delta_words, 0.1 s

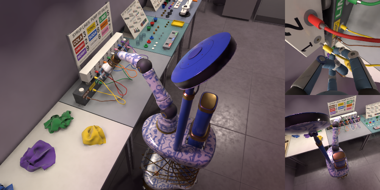R -359 1124 1203, -70 66 -27, 64 40 -66, 18, tips 0 28 101, 10 5 146, -10 5 146. Base. Camera 2169, -1 74 67, 100 1 0

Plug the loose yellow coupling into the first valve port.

R left 6 away 3 tipnear 1 ccw 2 tipright 3 close 15t500500501i492500496m509498496 B500500500
